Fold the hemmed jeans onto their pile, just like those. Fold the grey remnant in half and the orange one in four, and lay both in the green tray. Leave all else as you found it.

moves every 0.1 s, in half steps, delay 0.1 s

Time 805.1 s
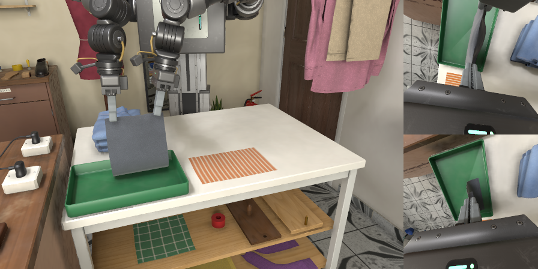C524 R438575450495599490471508595002e403481499 L468575459477596485471508595002e537486492

R511528471494500499500 L509528471494500499500
R509528471496500498500 L511528473
R509528471496500498500 L509526471496500498500
R509528473494500499500 L509528473494500499500
R509526475494500499500 L509528475494500499500
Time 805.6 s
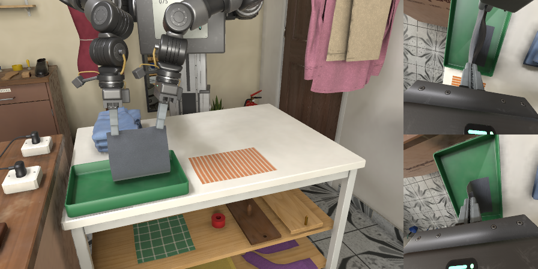C524 R440583443497599486471512595002e409488497 L470582452478596481471512595002e535492491

R509524477496500498500 L507524475496500498500
R509522477496500498500 L507524477496500498500
R507524477496500498500 L508524479496500498500
R507522477496500498500 L508522479496500498500
R506520479496500498500 L506520479496500498500
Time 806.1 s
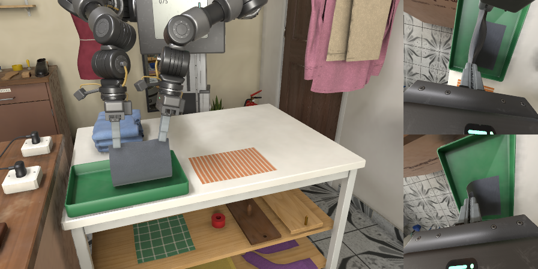C524 R443589436498598483471516594002e413495496 L472589445480595477471516594002e534497491

R506520481496500498500 L506520481
R506518483496500498500 L506516483496500498500
R506516485 L504516485
R505514487496502500500 L505514487
R505512487 L505514487498500500500
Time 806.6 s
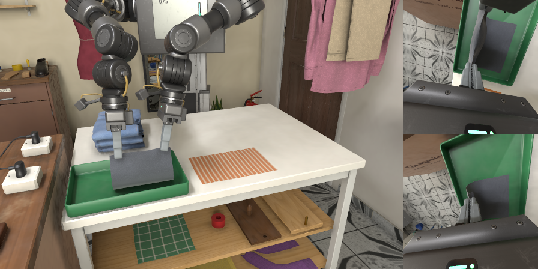C524 R444594432499598480471519594002e417501496 L473594440481595475471519594002e532501491

R503512490498500498500 L505510489
R503508492e504520500 L503508492498500498500
R501504494
R500502498498500500500
L500500500
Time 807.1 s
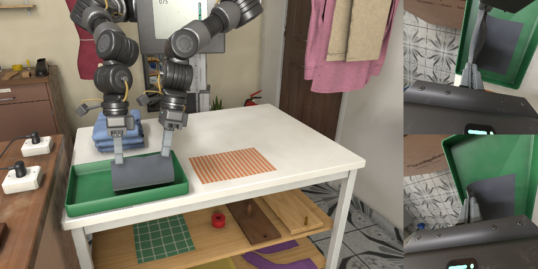C524 R445597429500598478472521594002e420505496 L474596438481595474472520594002e531503491

hold
hold
hold
R496502504502500500500 L498502504
R495504509 L497504510
R496506515 L496506515502500502500
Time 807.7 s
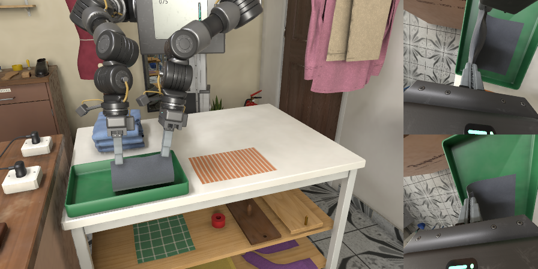C524 R445597429499598478472521594002e419505496 L474597438481595474472521594002e531503491

R496506517502500502500 L494506517
R494508519 L494510517502500502500
R492512521504500502500 L492512521
R493514523 L493514523504500502500
R493516525504500500500 L491516525
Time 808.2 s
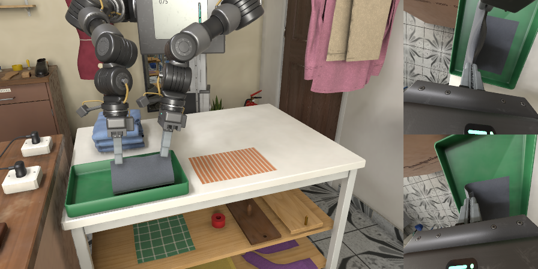C524 R443599433498598480471519594002e416505496 L473599442480595475471519594002e532504491

R491520525 L491520525504500502500
R491524527504500502500 L491522527
R491526527504500502500 L491526527504500502500
R493526527504500502500 L493528529
R493526525504500502500 L493528525504500502500
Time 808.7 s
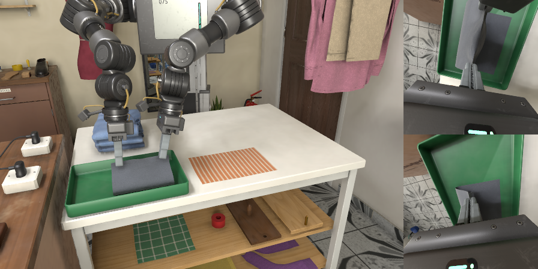C524 R441604440498599483471515595002e411507496 L470604449479595478471515594002e532507491

R493528523504500502500 L492526521504500502500
R494526519504500502500 L492526519
R494524517 L496524517504500500500
R496524515504500502500 L498524514504500500500
R497524512 L497524512504500502500
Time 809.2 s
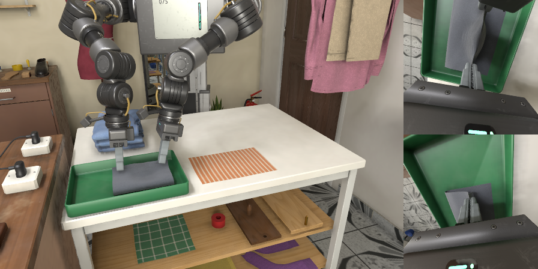C524 R439611445497599486471512595002e409510496 L469611454479596481471512595002e531512492

R499522510 L497522510
R499520506502500500500 L499520506
R497518506 L499518506502502500500
R498516504 L498516504
R498512504500500502500 L498512502
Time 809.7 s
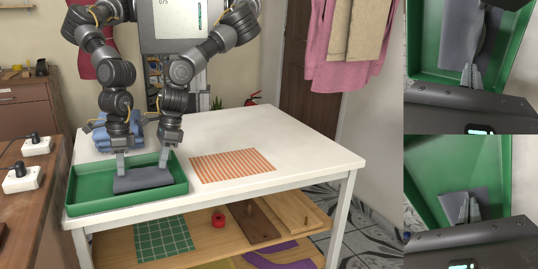C524 R439617448496599489471510595002e410514497 L468616457478596484471510595002e530516492

R500510502 L498510502
R500506500
L500502502
hold
hold
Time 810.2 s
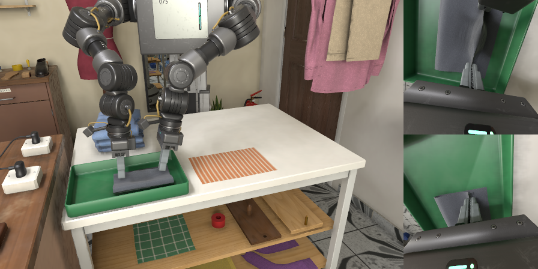C524 R439619448495599489471509595002e411516497 L468619457478596484472509595002e529518493

R498500502502500500500 L498500500502500502500
R496500502
R496500502502500500500 L498502502502500502500
R496502502502502502500 L496502502502500500500
L496500502502500500500
R500500500502500500500
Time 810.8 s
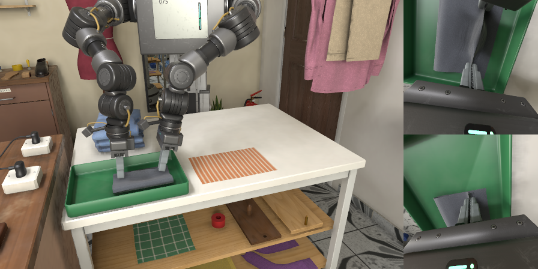C524 R438619448495599491471508595002e411516497 L467619457477596486471507596002e529519493

hold
hold
hold
R500498502500500500510 L500500500500500500510
R500498502500500500520 L500498500502500500520
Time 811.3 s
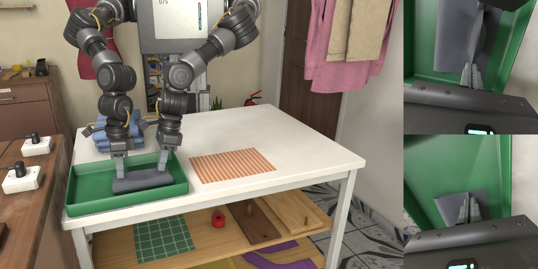C524 R438619448495600491471507595002e411516497 L467619457477596486471507596002e529519493

R500498500502500502500
R500498500502500502528 L500496500502500502514
R500496502
R500496502502500500509 L502496502502500502509
hold
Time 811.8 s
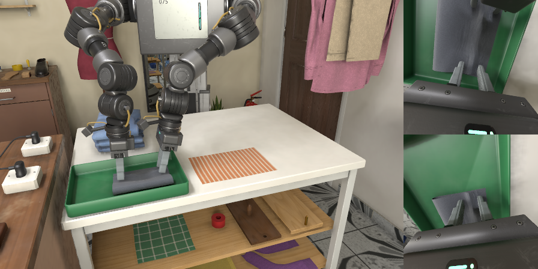C524 R438618449495600493471506596038e412516497 L467618457476596488471505596037e529518493

R500498500502500502510 L498498502502500500510
R500498500502500502500 L498498500
L500498500502500500500
R500498502
L500498500
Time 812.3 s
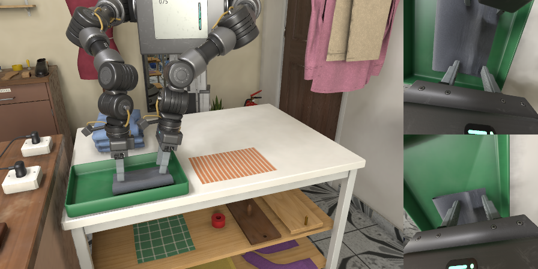C524 R438618449494600494471504596051e414516497 L467618458476597489471504596050e529518493

hold
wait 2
R500498498502500500500 L502498498
R502496496502500500504 L502496496502500502504
R501494494502500502500 L501494494
R503492492502500502500 L503492494504500502500
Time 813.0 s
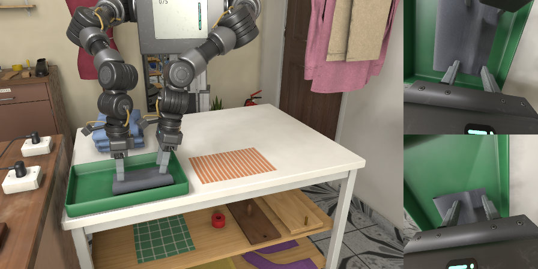C524 R438618448494600495471503596051e414516497 L467617457476597490471503596050e529518493

R505494489504500502500 L503492492
R503496488504500502511 L505494487504500502507
R504500485 L506498483
R506500481 L508500479
R507502477 L505500477
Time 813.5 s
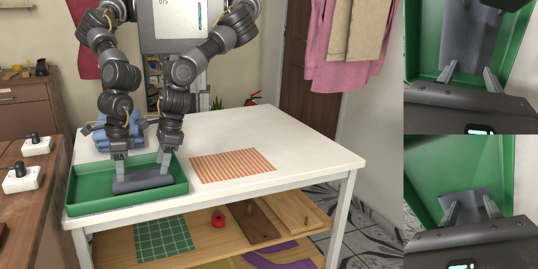C524 R439616446493600498471500596062e421518497 L468616454475597493471500596061e528517493

R507500477500500500505e554530512 L505500477500500500505
R506502485e544528511 L504502485
R505504491e525516509 L503506494
R502508496e515512506 L502510498
R500512498e513516507 L500512500
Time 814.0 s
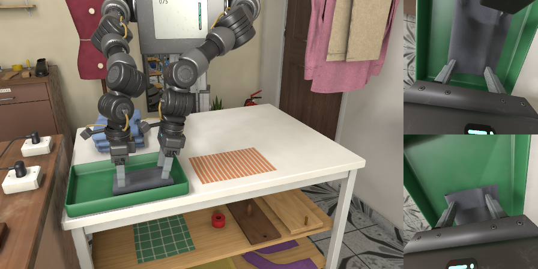C524 R440617441493600498471500596067e431523499 L469616450475597493471499596066e526519493

R500512500e511518507 L500512500
R500510500e507514505 L500510500
Re504506502 L500506500
R498504502
R496502504 L500500502
